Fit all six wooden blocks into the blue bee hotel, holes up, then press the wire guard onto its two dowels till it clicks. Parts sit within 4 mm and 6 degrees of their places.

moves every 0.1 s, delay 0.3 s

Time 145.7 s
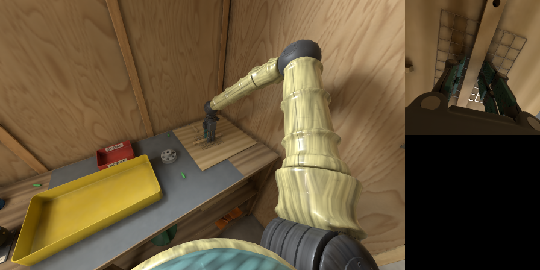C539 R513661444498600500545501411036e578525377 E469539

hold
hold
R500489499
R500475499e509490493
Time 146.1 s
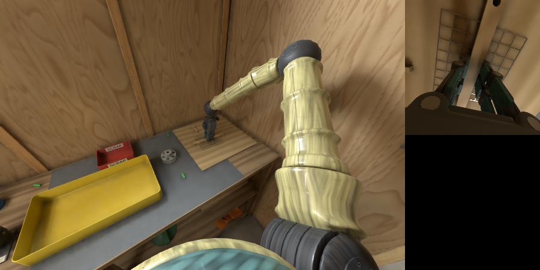C539 R513661444498600500545501411021e578526378 E469539

R499461499
R499452499
R499448498500501500500
R499449496500503500500e512477483
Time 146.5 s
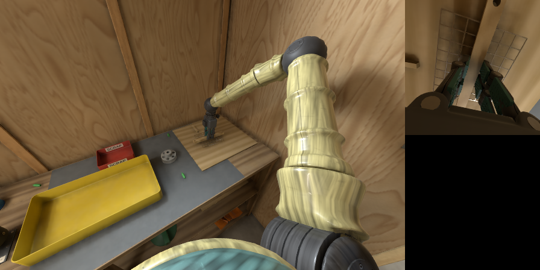C539 R513652444498600500545501411021e581521374 E469539

R500457490500508499500e509477483
R500468485499512499500
R499482485499511500500
R499493489499509500500
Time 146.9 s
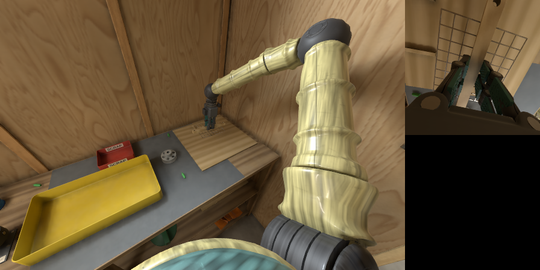C539 R513631442498600501539501408021e586511367 E469539

R499498494
R500500498
hold
hold
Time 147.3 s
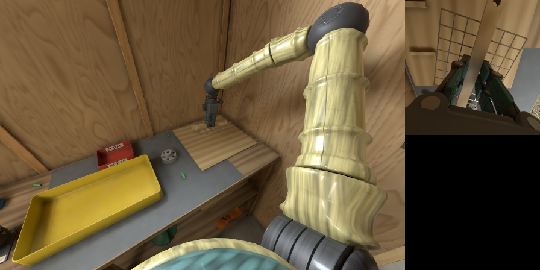C539 R513626437498600500527501404021e587506364 E469539

hold
B500500503
B500500510
B500500518
B500500525
